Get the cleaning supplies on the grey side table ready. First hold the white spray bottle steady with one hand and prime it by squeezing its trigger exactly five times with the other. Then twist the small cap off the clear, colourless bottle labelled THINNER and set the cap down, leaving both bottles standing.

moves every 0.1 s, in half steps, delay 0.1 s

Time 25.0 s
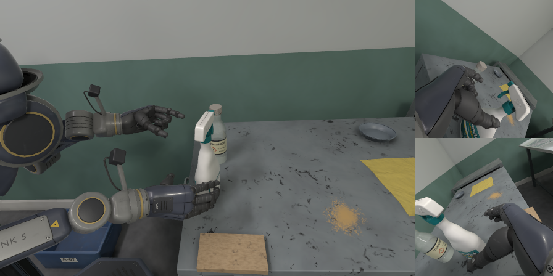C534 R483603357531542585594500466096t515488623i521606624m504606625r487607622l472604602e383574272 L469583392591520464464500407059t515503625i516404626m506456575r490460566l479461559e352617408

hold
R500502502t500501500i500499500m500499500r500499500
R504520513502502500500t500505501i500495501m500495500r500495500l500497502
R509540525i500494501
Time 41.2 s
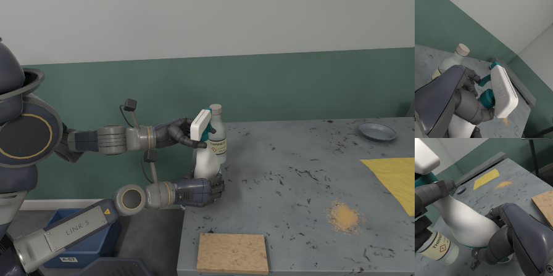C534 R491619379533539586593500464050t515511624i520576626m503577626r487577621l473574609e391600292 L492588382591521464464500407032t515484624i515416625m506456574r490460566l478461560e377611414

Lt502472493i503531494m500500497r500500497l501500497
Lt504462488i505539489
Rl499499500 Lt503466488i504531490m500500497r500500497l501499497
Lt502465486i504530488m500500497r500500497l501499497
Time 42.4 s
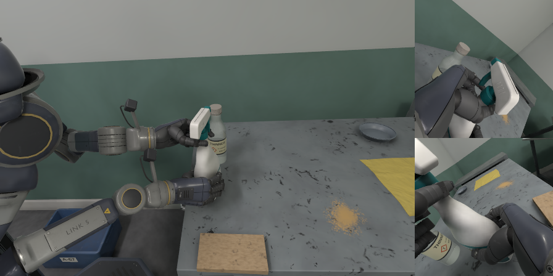C534 R491618379533539586593499464050t515511624i520576626m503577626r488577621l472574609e391600292 L492589382591521464463499407022t519479624i514427624m506456568r490460561l479460555e377611414

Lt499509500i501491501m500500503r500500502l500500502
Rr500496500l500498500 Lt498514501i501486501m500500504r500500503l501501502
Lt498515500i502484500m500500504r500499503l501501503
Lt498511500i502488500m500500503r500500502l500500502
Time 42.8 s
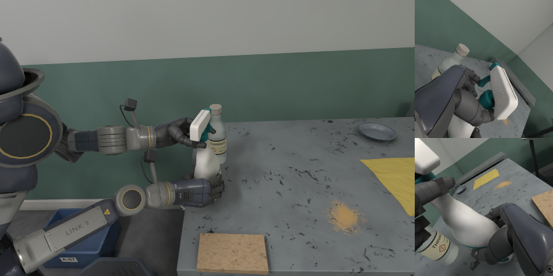C534 R491619378533540586593500464050t515511624i520576626m503577626r487577622l472573610e391600292 L492588382591520464464500407043t516492624i515412625m506456572r490460564l479461557e377611414

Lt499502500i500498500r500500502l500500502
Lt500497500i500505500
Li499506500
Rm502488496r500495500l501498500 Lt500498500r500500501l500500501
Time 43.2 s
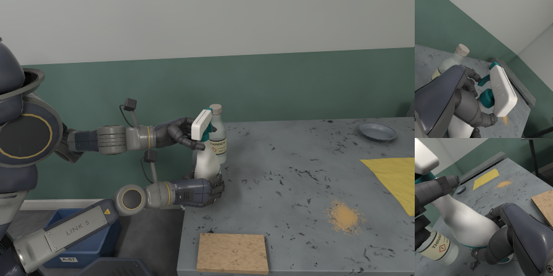C534 R491619379533539586593500464050t515511624i520576626m503577626r487577622l472573610e391600292 L492588382591520464464500407044t515494624i515413625m506456574r490460565l479461559e377611414

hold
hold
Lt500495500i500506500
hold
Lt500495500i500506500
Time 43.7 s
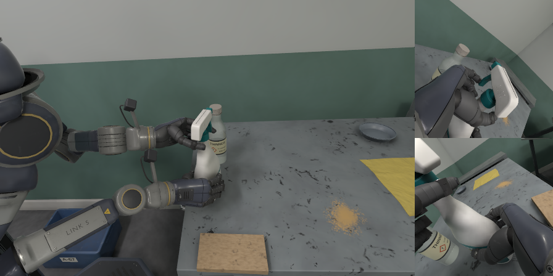C534 R491619379533539586593500464050t515511624i520576626m504577625r487577622l472573610e391600292 L492588382591521465464500407038t515490624i515417625m506456574r490460566l478461560e377611414

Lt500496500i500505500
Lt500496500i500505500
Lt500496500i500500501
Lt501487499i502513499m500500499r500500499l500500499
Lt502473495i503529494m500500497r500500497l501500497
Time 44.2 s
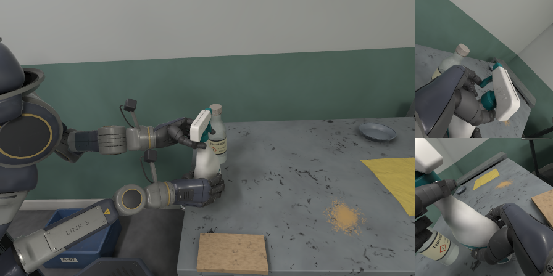C534 R491619379533539586593500464050t515511624i520576626m504577625r487577622l472573610e391600292 L492588382591521465464500407033t515486624i514419626m506456574r490460566l478461560e377611414

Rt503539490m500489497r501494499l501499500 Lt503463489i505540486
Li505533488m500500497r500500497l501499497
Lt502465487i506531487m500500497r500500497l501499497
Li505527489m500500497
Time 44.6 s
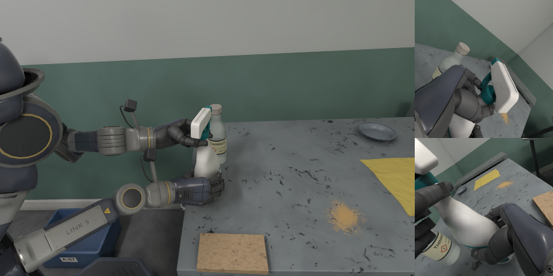C534 R491618379533539586593500464050t515511624i520576626m504577625r487577622l473573610e391600293 L492589381591521464463499407011t519473623i516439622m506457570r490460563l479461556e377611414

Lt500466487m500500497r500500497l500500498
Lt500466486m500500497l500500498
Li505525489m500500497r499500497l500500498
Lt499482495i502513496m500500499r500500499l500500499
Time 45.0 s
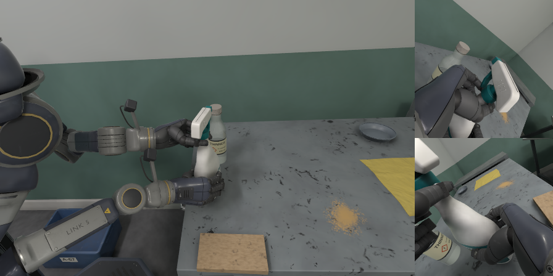C534 R491618379533539586593500464050t516511624i520576626m504577625r487577622l473573610e392600292 L492589381591521463463499407010t520473623i516440622m507457566r491460559l479460553e377611414

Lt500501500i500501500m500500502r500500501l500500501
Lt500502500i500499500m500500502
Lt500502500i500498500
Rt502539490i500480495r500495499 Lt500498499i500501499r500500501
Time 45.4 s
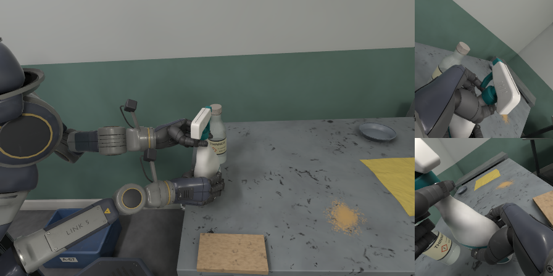C534 R491618379533539586593500464050t515511624i520576626m504577625r487576622l473573610e391600292 L492589382591521464463499407023t519482624i515433623m507457567r490460560l479460554e377611414

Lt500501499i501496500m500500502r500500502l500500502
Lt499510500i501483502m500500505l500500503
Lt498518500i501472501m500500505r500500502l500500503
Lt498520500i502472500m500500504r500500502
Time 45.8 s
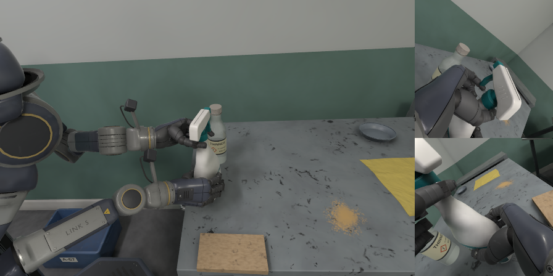C534 R491619378533539586593500464050t515511624i520576626m504577625r487577622l473573610e391600292 L492588382591520464464500407036t517489624i515420625m507457570r491460562l478460556e377611414

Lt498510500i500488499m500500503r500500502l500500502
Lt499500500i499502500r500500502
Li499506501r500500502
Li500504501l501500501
